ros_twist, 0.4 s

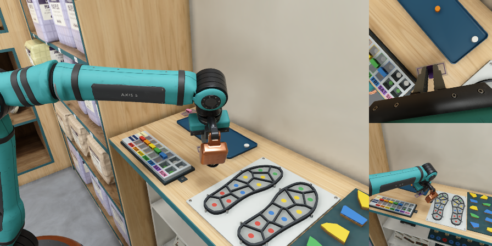R 722 -253 72, 17 34 -93, 90 -43 1, 13. Camera 327 -867 523, 41 79 -46, 87 -49 -7

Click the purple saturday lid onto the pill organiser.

twist: {linear: {x: -0.197, y: 0.079, z: -0.011}, angular: {x: 0.00, y: 0.00, z: 0.91}}
gripper: {position: 0.000}
